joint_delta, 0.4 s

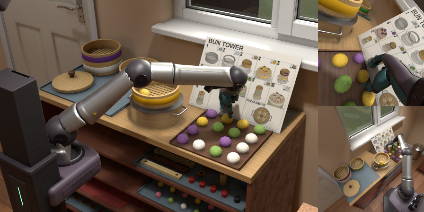R joints 46 56 2 44 36 77 -98, 595 -373 62, 6 -6 -100, 71 70 0, 58, tips 15 10 124, 24 83 125, 6 83 125, -10 40 66, -21 39 60. Torso joints 500. Base. Camera -808 -1115 1045, 68 52 -52, 59 -81 -5

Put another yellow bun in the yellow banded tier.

R503515506534502460471485t500508500i500490500m500492500l500500500 B500500500
